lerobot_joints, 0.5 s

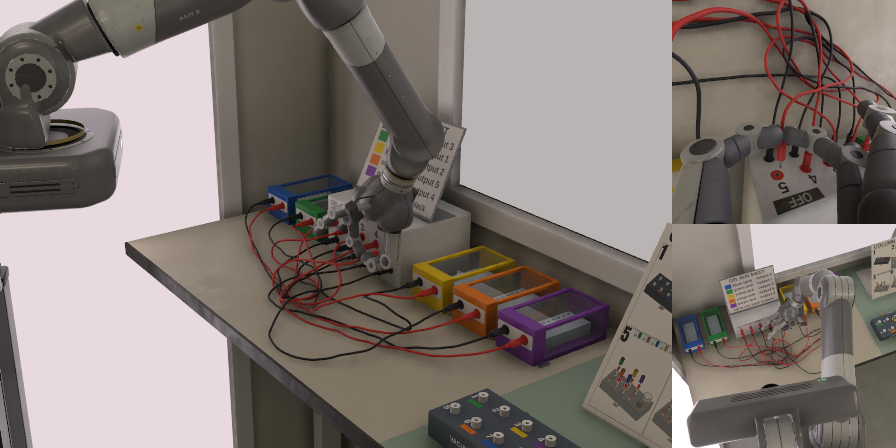R joints -4 63 11 85 -1 56 -138, 574 197 853, -30 29 -91, -46 79 41, 0, tips 0 -13 158, 30 95 176, 0 8 160, -30 94 176. Torso joints 888. Base. Camera 293 -1493 1590, 13 92 -36, 99 -14 -1
{"j1.pos": -3.6, "j2.pos": 63.5, "j3.pos": 10.6, "j4.pos": 84.6, "j5.pos": -1.0, "j6.pos": 56.1, "j7.pos": -137.6, "grip.pos": 0, "thumb_x.pos": 0.0, "thumb_y.pos": -13.1, "thumb_z.pos": 157.7, "index_x.pos": 30.3, "index_y.pos": 94.6, "index_z.pos": 175.9, "middle_x.pos": 0.0, "middle_y.pos": 8.1, "middle_z.pos": 159.9, "ring_x.pos": -30.3, "ring_y.pos": 94.2, "ring_z.pos": 176.4, "t1.pos": 887.6, "forward.pos": 0.0, "left.pos": 0.0, "turn_left.pos": 0.0}

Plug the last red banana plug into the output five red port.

{"j1.pos": -3.5, "j2.pos": 64.5, "j3.pos": 10.7, "j4.pos": 83.7, "j5.pos": -0.4, "j6.pos": 55.4, "j7.pos": -136.8, "grip.pos": 0, "thumb_x.pos": 0.0, "thumb_y.pos": -7.5, "thumb_z.pos": 154.5, "index_x.pos": 30.3, "index_y.pos": 95.4, "index_z.pos": 175.8, "middle_x.pos": 0.0, "middle_y.pos": -1.7, "middle_z.pos": 154.0, "ring_x.pos": -30.3, "ring_y.pos": 94.1, "ring_z.pos": 176.4, "t1.pos": 887.6, "forward.pos": 0.0, "left.pos": 0.0, "turn_left.pos": 0.0}
